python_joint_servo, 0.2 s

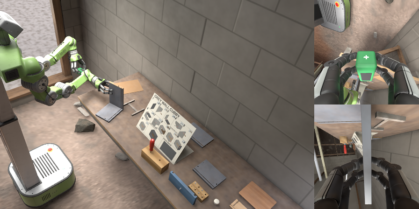R joints -27 19 38 28 -39 -123 50, 613 -202 950, 29 -95 -12, 96 30 0, 8, tips 18 -10 145, 18 13 146, -18 13 146, -18 -10 146. L joints 17 18 40 48 93 -150 -105, 576 222 894, -1 -49 -87, 95 26 -16, 35, tips 19 24 146, 18 -27 145, -18 -26 146, -18 25 146. Torso joints 688. Base. Camera -293 -1588 2340, 53 52 -67, 75 -65 8
right.servo_j([-0.471, 0.325, 0.657, 0.485, -0.687, -2.141, 0.872])
right.gripper.move(0.008)
right.move_thumb(0.018, -0.010, 0.145)
right.move_index(0.018, 0.013, 0.146)
right.move_middle(-0.018, 0.013, 0.146)
right.move_ring(-0.018, -0.010, 0.146)
left.servo_j([0.289, 0.321, 0.706, 0.846, 1.624, -2.625, -1.840])
left.gripper.move(0.035)
left.move_thumb(0.019, 0.024, 0.146)
left.move_index(0.018, -0.027, 0.145)
left.move_middle(-0.018, -0.026, 0.146)
left.move_ring(-0.018, 0.025, 0.146)
torso.move(0.688)
base.move(0.000, 0.000, 0.000)

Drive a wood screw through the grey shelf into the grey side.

right.servo_j([-0.470, 0.323, 0.655, 0.484, -0.681, -2.135, 0.869])
right.gripper.move(0.000)
right.move_thumb(0.018, 0.023, 0.123)
right.move_index(0.018, -0.034, 0.110)
right.move_middle(-0.018, -0.034, 0.109)
right.move_ring(-0.018, 0.036, 0.108)
left.servo_j([0.290, 0.324, 0.706, 0.843, 1.628, -2.625, -1.840])
left.gripper.move(0.020)
left.move_thumb(0.018, -0.014, 0.125)
left.move_index(0.018, 0.023, 0.116)
left.move_middle(-0.017, 0.024, 0.115)
left.move_ring(-0.018, -0.024, 0.115)
